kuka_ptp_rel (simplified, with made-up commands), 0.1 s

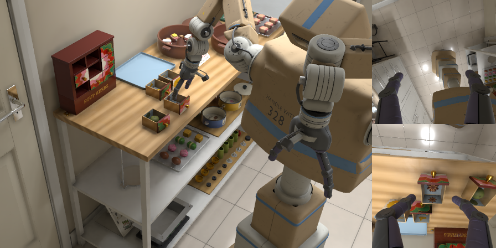R joints 46 141 -111 131 -21 -14 55, -15 -599 92, 8 -25 -96, 96 28 1, 76, tips 0 -47 146, 0 46 147. L joints 162 -2 -146 76 -69 81 -126, 364 187 458, 0 0 -100, 0 -100 0, 126, tips 0 75 146, 0 -74 147. Torso joints 587. Base. Camera 1052 530 1158, -55 -56 -62, -73 68 4

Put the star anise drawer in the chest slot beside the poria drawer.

R: PTP_REL {A1 0.37, A2 -0.44, A3 -0.60, A4 -0.16, A5 0.27, A6 -0.45, A7 -0.16}
R: GRIP(76.2)
L: PTP_REL {A1 0.01, A2 0.05, A3 0.02, A4 0.04, A5 -0.01, A6 -0.03, A7 -0.01}
